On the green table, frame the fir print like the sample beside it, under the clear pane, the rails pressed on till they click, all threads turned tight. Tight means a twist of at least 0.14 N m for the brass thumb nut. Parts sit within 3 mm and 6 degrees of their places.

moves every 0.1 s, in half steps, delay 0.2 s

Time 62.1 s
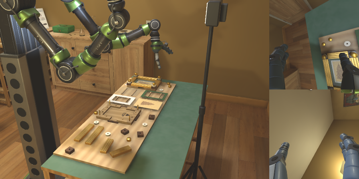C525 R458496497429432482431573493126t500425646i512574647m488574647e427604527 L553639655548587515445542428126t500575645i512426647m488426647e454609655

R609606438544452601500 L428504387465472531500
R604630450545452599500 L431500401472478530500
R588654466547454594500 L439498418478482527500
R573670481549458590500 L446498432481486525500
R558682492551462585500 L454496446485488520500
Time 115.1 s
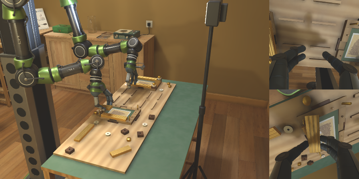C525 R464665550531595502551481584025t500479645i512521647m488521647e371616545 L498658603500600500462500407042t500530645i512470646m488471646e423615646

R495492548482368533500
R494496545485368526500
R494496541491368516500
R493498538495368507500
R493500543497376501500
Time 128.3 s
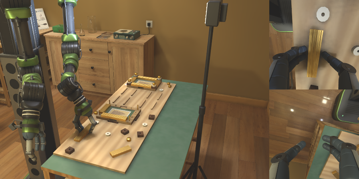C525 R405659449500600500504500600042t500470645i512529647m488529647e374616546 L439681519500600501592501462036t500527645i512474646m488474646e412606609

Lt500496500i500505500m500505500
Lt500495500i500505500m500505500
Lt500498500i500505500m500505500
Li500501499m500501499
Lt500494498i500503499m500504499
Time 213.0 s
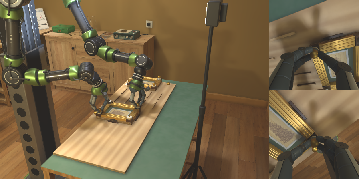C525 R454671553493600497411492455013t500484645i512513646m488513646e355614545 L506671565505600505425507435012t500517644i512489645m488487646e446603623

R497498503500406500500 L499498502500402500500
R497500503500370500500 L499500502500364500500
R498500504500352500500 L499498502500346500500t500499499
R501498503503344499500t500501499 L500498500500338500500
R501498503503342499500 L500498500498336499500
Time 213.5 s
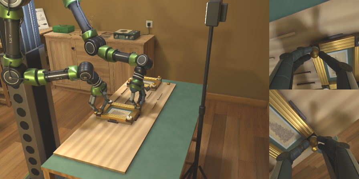C525 R453671553494600496421492439018t500481645i512516646m488516647e356615545 L506671565504600506439507421017t500520645i512487646m488485646e444604625

R501496503503344499500 L500498500498340499500t500498499
R499498502503354499500t500498501i500497501m500497500 L498498499497352497500t500502501i500500501m500502500
R499498502502392501500t500502500i500498500m500497499 L499498497497390497500t500498500i500501500m500503499
R499498502502440501500t500508498i500494498m500493498 L497498497497440497500t500493498i500505498m500506498
R499498502502512501500t500512495i500492496m500491496 L496498498498512499500t500489496i500508497m500509497
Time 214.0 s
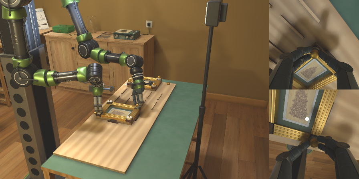C525 R453671553501600493512493401018t500481645i512515646m488515647e369616546 L506671566496600507540508408017t500520644i512486646m488485646e433610630

R499498502500574500500t500510496m500491496 L496498498500576500500t500493497i500505498m500507497
R500498500500620500500t500507498i500495499m500492498 L496498500500624500500t500495499i500504499m500507498
R500496500500644500500i500496499m500493498 L496496500500650500500
R499498502500654500500 L496496500497660501500
R499498502501658498500 L498496499497664501500t500492497i500504498
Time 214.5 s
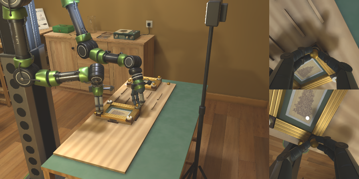C525 R453671553501600493516493402013t500483644i512512645m488513646e368616546 L506671565497600507544507410013t500518644i512488645m488487646e433610631

R499498502501656498500t500509497i500495498m500492497 L498496499497662503500t500490496i500505498m500506497
R499498502502650496500t500510496i500494498m500491496 L498496499497658503500t500489496i500506498m500507497
R501496503500620496500t500511496m500490496 L498496499497626503500
R501496503500576496500i500493498 L498496499497580503500
L498496499499538502500m500508497
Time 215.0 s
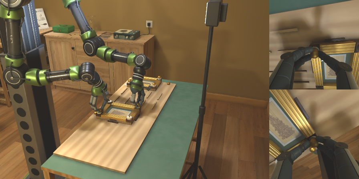C525 R453671553493600495425492435013t500483644i512512646m488513646e356615545 L506671565504600507444508418012t500518644i512489645m488488646e444604625

Rt500506498i500495498m500493497 L497496501500514500500t500495498i500503499m500505498
Lm500506498
Rm500492497 Li500504498
Ri500495498 Lm500506498
R499498502500502500500t500503499i500498499m500496499 L499496502500502500500t500498499i500502499m500503499
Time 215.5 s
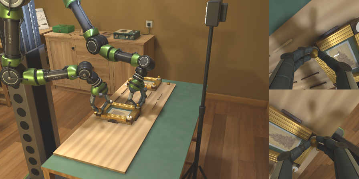C525 R454671553494600498404494472013t500483644i512513646m488514646e354614544 L506671565505600503413506451013t500517644i512488646m488487646e448601621

R499498502500504500500t500499500i500501500m500501500 L499496502500504500500t500501500i500500501m500500499
R497498503500480500500t500498500i500502500m500502500 L499496502500478500500t500501500i500499500m500499500
R494498504500436500500 L498498499500434500500
R494500504500394500500 L498500499500388500500
R496500505500364500500 L498500499500358500500
R498500504502350501500 L500498500500344500500
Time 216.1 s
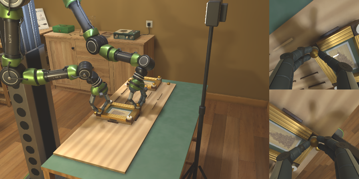C525 R454671553494600497407493464017t500481645i512515646m488516647e354614544 L506671565505600504418506444016t500519644i512487646m488485646e447602622

R500498504503342499500 L498498499498338499500
R501496503503342499500 L498498499498338499500
R501496503503344499500 L498498499499340497500
R499496502502362501500t500503501i500501500m500497500 L499498497497358497500t500502501i500498501
R499498502502400501500 L499498497497398497500t500497500i500502500m500504499
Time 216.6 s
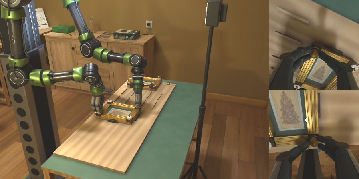C525 R453671554498600493476493403018t500481645i512516646m488516647e364616546 L506671565499600508503508400016t500519644i512487646m488485646e436609629

R497498501502454501500t500503501 L499496497497454497500t500492497i500506498m500507497
R499498502502526501500t500502499i500497500m500497499 L496498498498526499500t500489496i500509497m500510497
R500500500500584500500t500506497i500493498m500494497 L496498498500586500500
R500500500500626500500t500511495i500490497m500490496 L496498498500630500500t500491497i500509497m500509497
R499498502500646500500t500508496i500494498m500492497 L496496498497652501500
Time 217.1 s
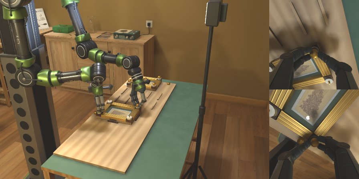C525 R453671554502600494533494406016t500483646i512516646m488515647e371616545 L506671565496600506558507419013t500517644i512487646m488486646e431611631

R499498502500656500500t500508497 L496496498497662501500i500508497
R499498502501658498500t500509497m500492498 L498496499497664501500
R499498502501656498500t500510496i500493498m500491497 L498496499497662501500
R499498502500648496500m500492497 L498496499497654503500t500492498i500506498m500507498
R499496502500614496500t500504499i500497499m500497499 L498496499497620503500t500497499i500503499m500503499
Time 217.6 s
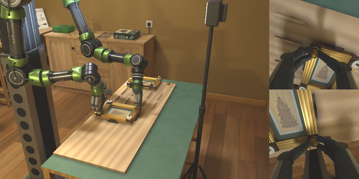C525 R453671553495600494445492417013t500483645i512513646m488513646e360615546 L506671565502600508469508405012t500517644i512488646m488487646e440607627

R499496502500570496500t500499500i500501500m500501500 Lt500501500i500499500m500499500
R499498502499502497500t500498500i500502500m500503500 L499496502499502502500t500501500i500498500m500499500
R497498503500438500500i500502500 L499496502500436500500
R497500503500388500500 L499498502503384499500
R497498503500360500500 L499498502501354498500
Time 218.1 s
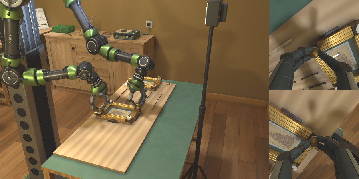C525 R453671553494600498405493470016t500482645i512515646m488514647e354614544 L506671565505600503414506449016t500519644i512487646m488485646e448601621

R498498504503346499500 L500498500500342500500
R501496503503342499500 L500498500498336499500t500499499
R501498503503342499500 L500498500498338499500
R501498503503346499500 L498498499497342497500
R499498502502368501500t500504500i500497500m500498500 L498498499497366497500t500500501m500501500
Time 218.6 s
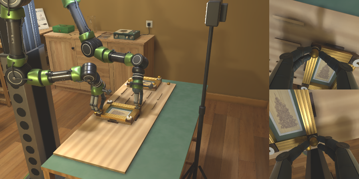C525 R453671553496600493460492409018t500480645i512516646m488515646e361615546 L506671565501600508486508401017t500520645i512486646m488486646e438608628

R499498502504410502500t500503501 L499498497497406497500t500496499i500504499m500505498
R499498502502470501500t500499500i500500501m500501500 L497498497496468498500t500491497i500507497m500508497
R499498502502538501500t500502499i500498499m500497499 L496498498498540499500i500506498
R500500500500594500500t500507497i500494498m500493498 L496498498500598500500t500495499
R499500502500632500500i500495498m500494498 L496498500500636500500i500504499m500507498
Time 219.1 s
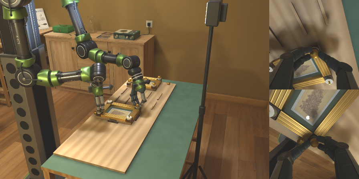C525 R453671554502600494536494407016t500482646i512515647m488515647e372616545 L506671565496600505561507421014t500518644i512488645m488486646e431611631

R500498500500650500500t500505498i500497499 L496498500497654501500m500506498
R499498502500656500500t500506498i500497499m500494498 L496498498497662501500t500493498
R497498501501656498500t500508497i500496498m500493497 L498498499497664501500t500492497i500505498
R499498502499654497500t500509497i500495498m500492497 L498496499497662501500t500491497i500506498m500506498
R499498502500644496500t500507497i500496498m500494498 L497496501497650503500t500493497i500505498m500505498
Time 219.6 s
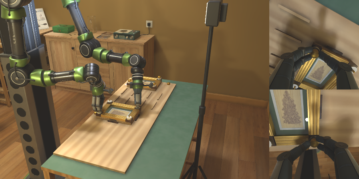C525 R453671553496600494460493409014t500483644i512513646m488514646e362616546 L506671565501600508486508401013t500519644i512489645m488488646e438608629

R499496502500608496500t500502499i500499500m500498500 L497496501497612503500t500498500i500501500m500502500
R499496502500558496500t500499500i500501500m500501500 L497496501498562504500t500501500i500499500m500499500
R498498504499488497500t500498500i500502500m500502500 L498496499499488502500t500501500i500498500m500499500
R498498504498426499500 L500498500500424500500t500501500
R498498504500382500500 L500498500501376498500
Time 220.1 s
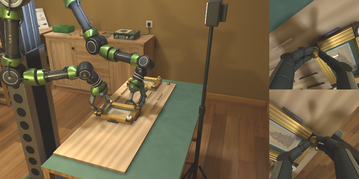C525 R453671553493600498405493470015t500482644i512513646m488514646e354614544 L506671565505600503415506448014t500519645i512488646m488487646e448601622

R498498504500356500500 L499498502500350500500
R498498504503346499500 L497498501500340500500m500501499
R501498503503342499500t500501500 L498498499498336499500
R501498503504344500500 L498498499498338499500
R501498503503348499500t500498501i500502501 L498498499497342497500t500502501i500498502m500499501
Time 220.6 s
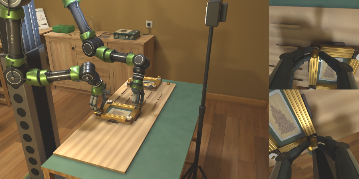C525 R453671554495600493445492417018t500480644i512515646m488516646e359615546 L506671565502600507469508405017t500520645i512487645m488486646e440607627

R499498502502376501500t500503501m500497501 L499498497497372497500t500499500i500499501m500500501
R497498501502418501500 L499498497497416497500t500494498i500503499m500504499
R497498501502484501500t500504500m500501500 L499498497496484498500t500488496i500509497m500509497
R499498502502550501500t500501500i500498500m500498499 L496498498498554499500t500489496i500509497m500510496
R500500500500604500500t500504498i500496499m500495498 L496498498500608500500t500494498i500505498m500507497
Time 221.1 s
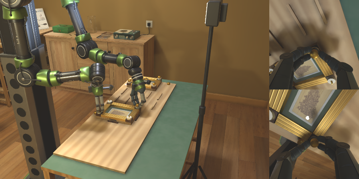C525 R453671554502600493528493404018t500481645i512517647m488515647e371616545 L506671565496600506555507417018t500521645i512486647m488485647e431611631

R500498500500636500500t500505498i500495499m500494498 L496496498500642500500m500506498
R500498500500652500500 L496496498497656501500
R499498502500656500500t500506498i500497499m500494498 L498496499497664501500t500493498
R499498502501656498500t500507497i500496498m500493498 L498496499497664501500t500492497i500505498m500507497
R499498502499652497500t500509497i500495498m500492498 L498496499497660501500t500491497i500506498m500508497
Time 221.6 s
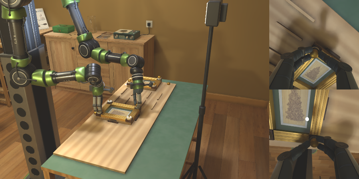C525 R453671553498600493476493403014t500483645i512514646m488514646e364616546 L506671565500600508503508400013t500518644i512488645m488487646e436609629

R499498502500636496500t500510496i500494498m500492497 L497496501497642503500t500490497
R501496503500594496500t500512496i500493498m500491497 L497494501497600503500i500506498
R501496503500552496500t500512495i500493497
Rt500511496
Rt500507497i500495498m500493497
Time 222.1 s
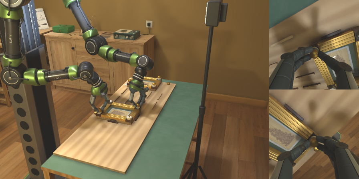C525 R453671553493600498407493464013t500483645i512513646m488513646e354614544 L506671565505600504418506443012t500517644i512489645m488487646e447602622

Lt500493497i500505498m500507497
Lt500495499i500504499m500506498
hold
Lt500494498
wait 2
R497498501500504500500t500505499i500497499m500495499 L498496504501502498500t500496499i500503499m500505499
R497498503500498500500t500501500i500499500m500499500 L499496502501498498500t500499500i500501500m500501500
R497498503500464500500t500499500i500501500m500501500 L499496502501462498500t500501500i500499500m500499500
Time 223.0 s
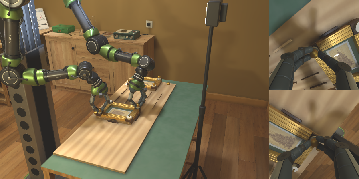C525 R454671553494600498404494472013t500484645i512513646m488513647e354614544 L506671565505600503413506451013t500517644i512488646m488486647e448601621

R496498505500418500500t500498500i500502500m500502500 L499498502500416500500t500502500i500498500m500498500
R496498505500380500500 L499498502500374500500
R496498505502356501500 L499498502500350500500
R498498504503346499500t500501499 L497498501500340500500i500499500
R501498503503342499500 L498498499498336499500
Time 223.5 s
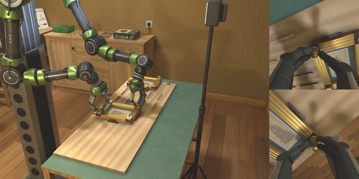C525 R453671554494600496417493445018t500480645i512515646m488515647e355614545 L506671565505600505433507426017t500520645i512486646m488484647e445604624

R501498503503344499500 L498498499496340498500
R499498502502348501500t500499500i500501500m500498499 L498498499496344498500t500501500m500502499
R499498502502376501500t500503501m500497500 L499498497497374497500t500498500i500501500m500503499
R498498504502418501500 L499498497497416497500t500494498i500505498m500506498
R499498502502484501500m500499500 L497498497498484499500t500490496i500508497m500508497
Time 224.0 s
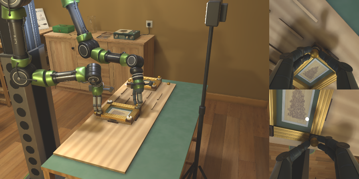C525 R453671554500600493504493400018t500481645i512516646m488516647e367616546 L506671566497600508532508406018t500520645i512486646m488484647e433610630

R499498502500550500500t500501499i500499500m500497499 L496498498498552499500m500508497
R500500500500604500500t500505497i500495498m500493497 L496498498500608500500t500494499i500505499m500507498
R500500500500636500500t500510495i500491497m500489496 L498498499500640500500t500494498i500505498
R499498502500652500500t500507497i500494498m500492497 L496496498497656501500
R500498500501658498500t500507498 L498496499497664501500t500492497i500506498m500506498
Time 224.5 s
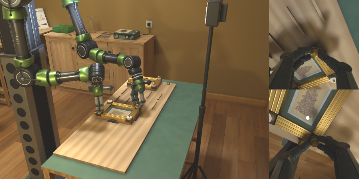C525 R453671554501600493515493401015t500483645i512516646m488514647e369616546 L506671565497600507542507410013t500518644i512488646m488487646e432610631

R500498500501656498500t500509497i500495499m500492497 L498496499497664503500t500491497m500507497
R500498500499654497500t500510496i500494498 L498496499497660501500t500490497i500507498m500508497
R499496502500636496500t500507498i500496499m500494498 L497496501497644503500t500493498i500505498m500505498
R499496502500598496500t500502500i500499500m500499500 L497496501497602501500t500498500i500501500m500501500
R499496502500544496500t500499500i500501500m500502500 L497496501499548502500t500501500i500498500m500499500
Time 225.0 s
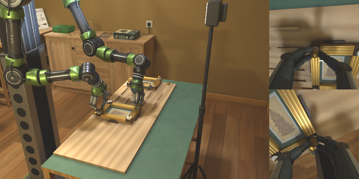C525 R453671554494600495431492428013t500483645i512514646m488512646e357615545 L506671565503600507451508413013t500518644i512488646m488487646e443605625

R497498503499476497500t500499500i500502500m500502500 L498498499500474500500t500501500m500499500
R497500503498418499500 L500498500500414500500
R497500503500376500500 L500500500500370500500
R498500504500354500500 L499498502500348500500
R501498503503344499500 L500498500500338500500
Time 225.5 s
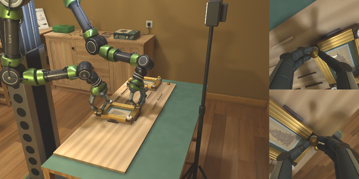C525 R453671554494600497410493457017t500481645i512516646m488514646e354614544 L506671565505600504423507437016t500519645i512487646m488485647e446602623

R501496503503340499500t500501499 L498498499498336499500t500500499
R501496503504344500500 L498498499496338498500
R499498502502350501500t500501500i500499500m500499500 L498498499497346497500t500502501i500500501m500502500
R499498502502384501500t500503501i500501501m500500501 L499496497497382497500t500498500i500501500m500503499
R499498502502428501500 L499496497497428497500t500493498i500505498m500506498
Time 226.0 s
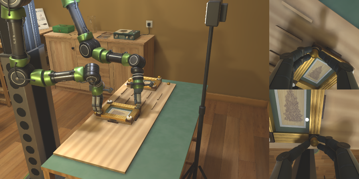C525 R453671554499600493488493401017t500482644i512517646m488514646e365616546 L506671566498600508516508402017t500520644i512487646m488485646e435609630

R499498502502498501500t500504501 L499498497498498499500t500488496i500508497m500509497
R502498501500562500500t500502499i500497499m500495498 L498498499500564500500m500509496
R500500500500612500500t500506497i500493498m500490496 L496498498500616500500t500491497i500508497m500510496
R500500500500640500500t500506496 L496498498500646500500
R500498500500654500500t500505497i500496498m500492497 L496498498497658501500
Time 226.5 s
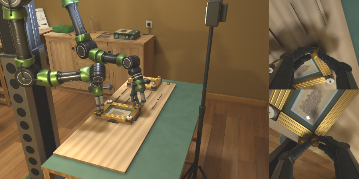C525 R453671554502600494527494404016t500484646i512517647m488516648e371616545 L506671565496600506553507416013t500517644i512488646m488486646e431611631

R499498502500658500500t500507497 L498496499497664503500m500509497
R499498502499656497500t500509497i500496499 L497496501497664503500
R499496502499652497500t500510496i500495498m500492497 L497496501497660503500
R499496502500630496500t500506498i500497499m500496498 L497496501497636503500t500495498i500504498m500505498
R499496502500590496500t500501500i500500499m500499500 L497496501497594501500t500499500i500501500m500501500
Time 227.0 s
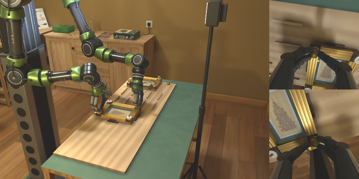C525 R453671554494600495435492424013t500483644i512514646m488513646e359615546 L506671565503600507457508410012t500517644i512489645m488487646e441606626

R499496502500532496500t500498500i500502500m500502500 L497496501499532502500t500501500i500498500m500498500
R497498503499462497500m500502500 L500498500500460500500m500499500
R497498503500406500500 L500498500500402500500
R497500501500368500500 L499500502500364500500
R499500502500350500500 L499498502500346500500
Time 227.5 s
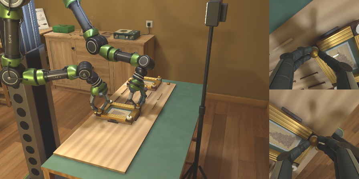C525 R453671554494600498406493466017t500481645i512516646m488514646e354614544 L506671565505600503417506445016t500519644i512487646m488485647e447602622

R501498503503344499500 L500498500500338500500
R501498503503342499500 L498498499498336499500
R501496503503346499500 L498498499499340497500
R499498502503356499500t500502501i500498501m500498500 L498498499497352497500t500503501i500500501m500502500
R498498504502392501500t500503501i500497501 L499496497497390497500t500498500i500501500m500503499
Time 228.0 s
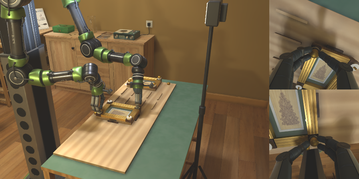C525 R453671554498600493472492404018t500481645i512516646m488515646e363616546 L506671565499600508499508400016t500520644i512487645m488485646e437608629

R498498504502440501500t500503501m500501500 L499496497497440497500t500493498i500505499m500507498
R499498502501512503500t500501499i500499499m500498499 L499498497498512499500t500488496i500508497m500510496
R500498500499574502500t500505498i500495498m500494498 L498498499500576500500
R500500500500620500500t500510495i500492496m500489496 L496498498500624500500t500491497i500508497m500510496
R499498502500644500500i500492497 L496498500497650501500
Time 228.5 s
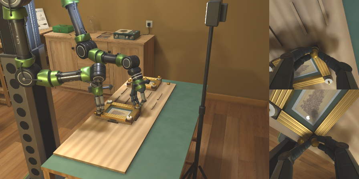C525 R453671554502600494534494406016t500483646i512516647m488516647e372616545 L506671565496600506560507420013t500517644i512488646m488486646e431611631

R499498502501654498500t500510496 L496498498497660501500
R499498502499658497500t500510496 L498498499497664503500m500509497
R497498501499656497500m500490496 L498498499497662501500
R497498501499652497500 L497496501497658503500
R499496502500620496500 L497496501498628504500
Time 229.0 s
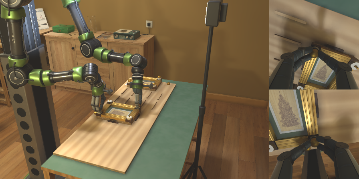C525 R453671554495600494449493414013t500484644i512513646m488513646e360615546 L506671565502600508473508404012t500517644i512489645m488487646e439607628

R499496502500578496500t500511496m500492497 L497496501498582504500
hold
hold
Rt500509497i500495499m500494498
Rt500507498i500496499m500495499
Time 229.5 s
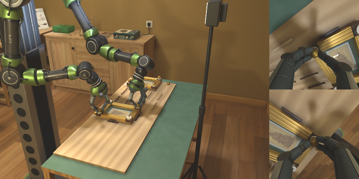C525 R453671554493600498405493471012t500484644i512513646m488512646e354614544 L506671565505600503414506449012t500517644i512489645m488487646e448601621

Rm500495498 Li500506498
R497498501500502500500t500503499i500498499m500497499 L497498503500502500500t500496499i500503499m500504499
R497498501500504500500t500500499i500500499m500500499 L497498503500504500500t500501500i500500499m500499500
R497498503500478500500t500499500i500502500m500501500 L499498502501478498500t500502500i500499500m500498500
R497498503500436500500t500499500m500501500 L499498502501434498500
R497498503500392500500m500501500 L500500500501388498500
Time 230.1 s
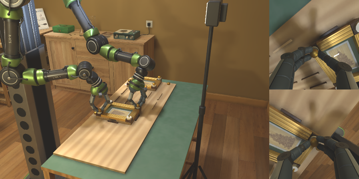C525 R453671554494600498404494473014t500482645i512514646m488514646e354614544 L506671565505600503413506452014t500518644i512488646m488487647e448601621

R497500503500364500500 L498500499500358500500
R498500504502348501500 L498500499498344499500t500499500
R501498503503342499500t500501499 L498498499498338499500
R501496503503342499500 L498498499498338499500
R501496503503346499500t500501499 L498498499498340499500
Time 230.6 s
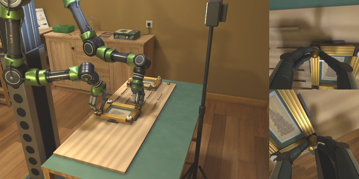C525 R453671554495600494438492422018t500480645i512516646m488515646e358615546 L506671565503600507461508408017t500520644i512487646m488485646e441606627

R499496502502362501500t500503501i500501500m500498500 L498498499496358498500t500501501i500499501
R499498502504400502500t500502501 L499498497497398497500t500496499i500503499m500504499
R499498502502454501500t500500501m500501500 L499496497497454497500t500491497i500506498m500508497
R499498502502526501500t500501499i500497499m500497499 L498498499498526499500t500489496i500509497m500510497
R499500502500584500500t500506497i500493498m500494498 L496498498500586500500
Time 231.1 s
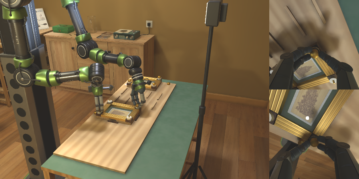C525 R453671554502600493529493405016t500482645i512517646m488514646e371616545 L506671565496600506555507417017t500520645i512487646m488485646e431611631

R499500502500626500500m500493498 L496498498500630500500t500491497i500509497m500510497
R499498502500646500500 L496498498498652499500t500493498i500507498m500508498
R499498502500656500500t500506498i500495499m500493498 L496496498497662501500
R499498502501658498500t500508497m500492497 L497498501497664503500t500491497i500507497m500508497
R499498502501656498500t500509497i500494498 L498498499497662503500t500490497i500508497
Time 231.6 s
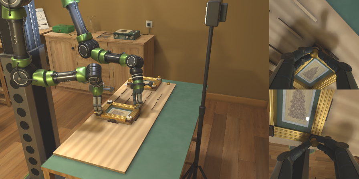C525 R453671554498600493484493402014t500483644i512514646m488514646e365616546 L506671565499600508512508401013t500518644i512489646m488487646e435609630

R497498501500648496500 L497498501497654503500t500491497i500507497m500507497
R499498502500614496500t500504499i500498499m500497499 L496496500497620503500t500496499i500502499m500503499
R499498502500570496500t500499500i500501500m500501500 L496496500499574502500t500501500i500499500m500499500
R497498503499502497500t500498500i500502500m500502500 L497496501500502500500t500502500i500498500m500498500
R497498503500438500500t500499500 L499498502500436500500i500499500
